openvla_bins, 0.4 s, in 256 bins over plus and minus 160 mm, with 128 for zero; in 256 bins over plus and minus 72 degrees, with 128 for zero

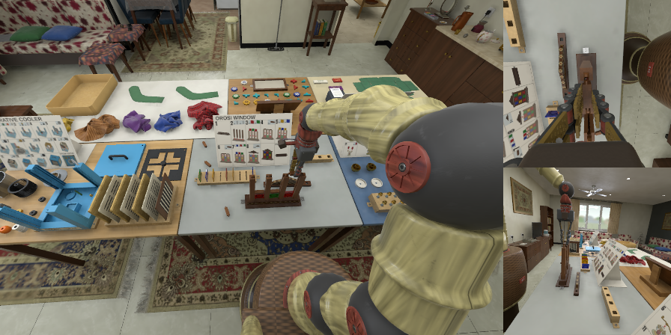R 183 15 784, 0 59 81, 5 81 -58, 15. Base. Camera 915, 0 -58 -81

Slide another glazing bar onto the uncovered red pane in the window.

128 153 164 128 128 128 0 128 128 128
